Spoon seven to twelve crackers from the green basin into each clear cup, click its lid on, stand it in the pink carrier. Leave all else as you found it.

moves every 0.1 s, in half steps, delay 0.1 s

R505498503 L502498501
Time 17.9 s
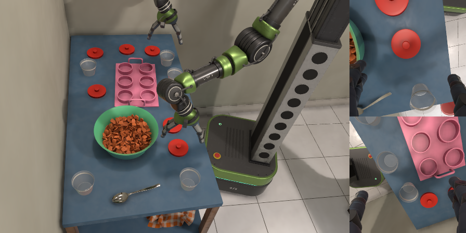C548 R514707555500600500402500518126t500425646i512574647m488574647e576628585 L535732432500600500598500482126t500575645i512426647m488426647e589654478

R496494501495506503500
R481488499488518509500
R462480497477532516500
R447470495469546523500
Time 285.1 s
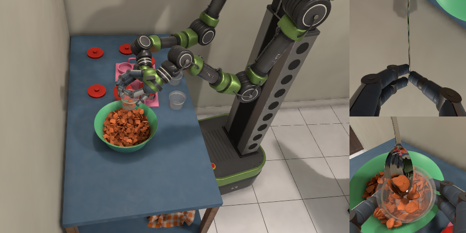C548 R480729475459556428413500550063t500458645i512540647m488537647e559706574 L474689456403526499513546412000t500509644i512495646m488495645e599709486

L496480604428520500500i500522486m500523487
L499490585441516503500
L500496564457512501500
L503500536476506502500
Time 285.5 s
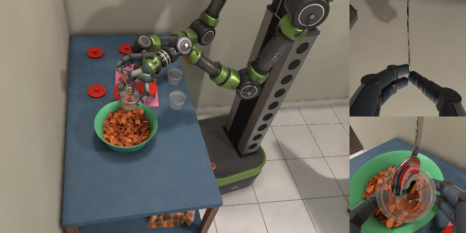C548 R480729475459556428413500550063t500458645i512540647m488537647e559706574 L472685473403526499502505400000t500509644i512495646m488495645e602710491

L503496512
L502476483511498501500
R503498505 L502452452527494501500
R508498523 L502436404549488500500
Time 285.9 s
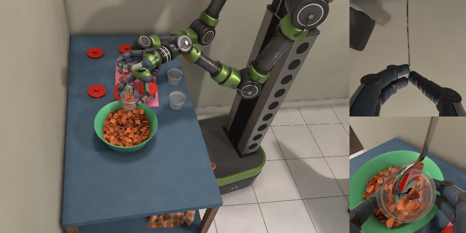C548 R480729475459556428413500550063t500458645i512540647m488537647e559706574 L472685477403525499500496400000t500509644i512495646m488495645e603710492

R516496545 L507442360564482500500
R525496566 L512484323576480499500
R528494577 L522538313582480499500
R530494575 L533602341585480503500
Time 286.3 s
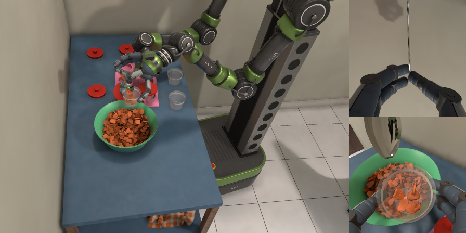C548 R482728481459556428413500550063t500458645i512540647m488537647e562708577 L473677457403525499508528404000t500509644i512495646m488495645e595708486

R525494564 L544646383586478505500
R517496541 L549670427584478505500
L548670452580480504500
R502498508 L538644472565484504500
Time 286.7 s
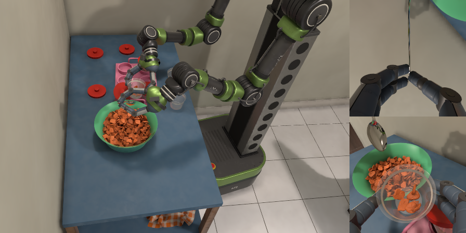C548 R486728492459556428413500550063t500458645i512540647m488537647e568711583 L479697434403523500517571431000t500509644i512495646m488495645e601709479

L529610484548488502500
L519566493527492501500
hold
hold
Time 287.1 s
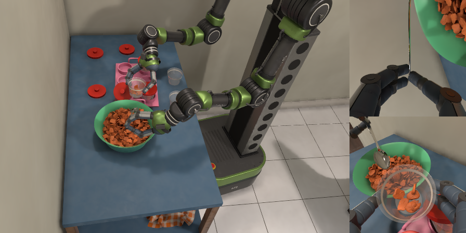C548 R486728493459556428413500550063t500458645i512540647m488537647e569711583 L484718430402520499519589459000t500509644i512495646m488495645e608711480

hold
hold
R486486510502506499500
R466472521504514499500
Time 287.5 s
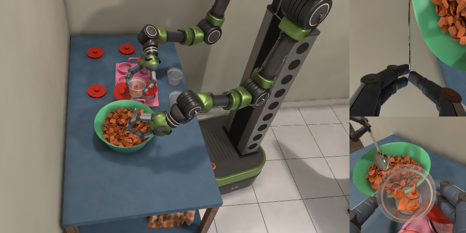C548 R486728493459556428413500550063t500458645i512540647m488537647e569711583 L485720430402520498519590460000t500509644i512495646m488495645e609711480

R437458545505524497500
R416456567507534494500
R402470592506542492500
R394488608507548494500
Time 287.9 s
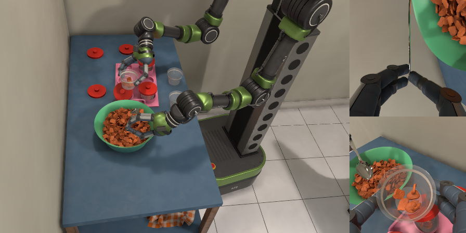C548 R475722501451559436421500562063t500458645i512540647m488537647e565710583 L485719430402521499519590460000t500509644i512495646m488495645e609711480

R394508618505548495500
R398524624503546497500
R400538625503542497500
R402548625502538499500
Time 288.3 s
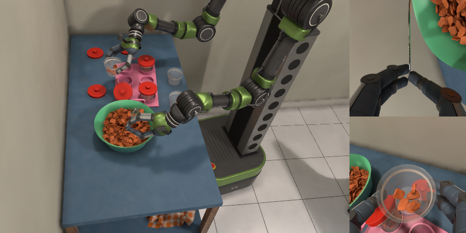C548 R456724521438562453440501580063t500458645i512540647m488537647e562709585 L485719430402521499519589460000t500509644i512495646m488495645e609711480

R406558622502534499500
R411568618502532499500
R420578606502528499500
R432586590501522498500
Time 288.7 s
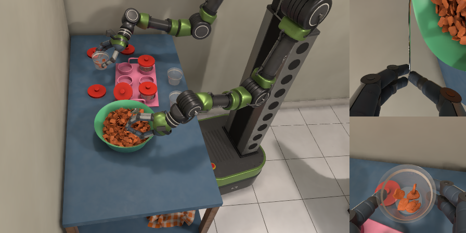C548 R440734541430563467457501590063t500458645i512540647m488537647e557708589 L485719430402521499519589460000t500509644i512495646m488495645e609711480

R457590559501514498500
R479586530502508499500
R496570509
R501550502t500507500i500494500m500494500
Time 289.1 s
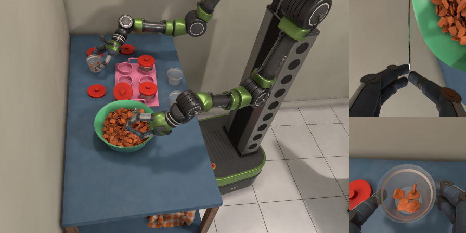C548 R432749551428564473465501594063t500458645i512540647m488537647e552706591 L484719430402521499519589460000t500509644i512495646m488495645e609711480

R502526499t500502500i500498500m500498500
Rt500499500i500501500m500501500
Rt500498500i500502500m500502500
Rt500497500i500503500m500503500
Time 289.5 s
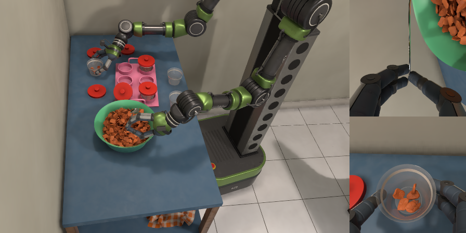C548 R432754551428564473465500594066t500456645i512541647m488538647e551706591 L485719430402521499519589460000t500509644i512495646m488495645e609711480

Rt500496500i500504500m500504500
Rt500489500i500511500m500514500
Rt500489500i500512500m500515500
hold
hold
